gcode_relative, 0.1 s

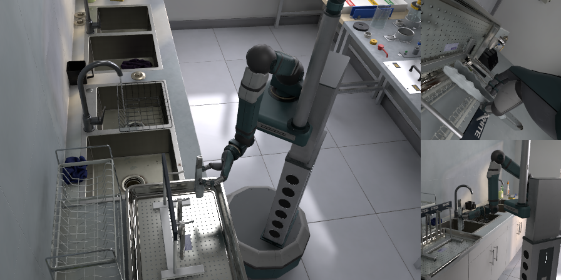R 180 514 232, 72 68 -9, -69 72 -10, 26, tips 15 26 125, 24 68 125, 6 65 126. Base. Camera -214 1374 1376, 28 -65 -71, -89 -45 7

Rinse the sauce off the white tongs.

G91 G1 X1.5 Y1.4 Z-8.4 A0.1 B0.0 C-0.5 S11.4
